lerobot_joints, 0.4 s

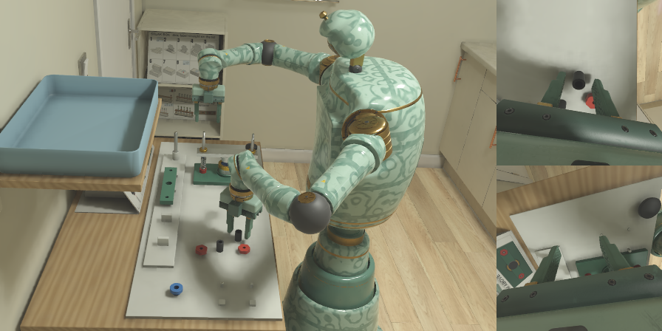R joints 90 54 -81 102 -131 116 99, 480 -285 142, 0 0 -100, -100 0 0, 64. L joints 77 57 -88 124 106 -102 -21, 380 234 41, 0 0 -100, -87 50 0, 44. Torso joints 347. Base. Camera 474 1469 964, -7 -86 -50, -100 5 7
{"right_j1.pos": 90.4, "right_j2.pos": 54.3, "right_j3.pos": -81.3, "right_j4.pos": 102.5, "right_j5.pos": -131.3, "right_j6.pos": 115.9, "right_j7.pos": 99.1, "right_grip.pos": 58, "left_j1.pos": 77.5, "left_j2.pos": 57.1, "left_j3.pos": -87.6, "left_j4.pos": 124.0, "left_j5.pos": 105.5, "left_j6.pos": -101.9, "left_j7.pos": -20.7, "left_grip.pos": 40, "t1.pos": 347.0, "forward.pos": 0.0, "left.pos": 0.0, "turn_left.pos": 0.0}

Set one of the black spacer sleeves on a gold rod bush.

{"right_j1.pos": 90.4, "right_j2.pos": 54.3, "right_j3.pos": -81.3, "right_j4.pos": 102.5, "right_j5.pos": -131.3, "right_j6.pos": 115.9, "right_j7.pos": 99.1, "right_grip.pos": 58, "left_j1.pos": 76.8, "left_j2.pos": 57.0, "left_j3.pos": -87.7, "left_j4.pos": 123.7, "left_j5.pos": 104.6, "left_j6.pos": -101.4, "left_j7.pos": -21.1, "left_grip.pos": 40, "t1.pos": 347.1, "forward.pos": -0.1, "left.pos": 0.0, "turn_left.pos": 0.0}
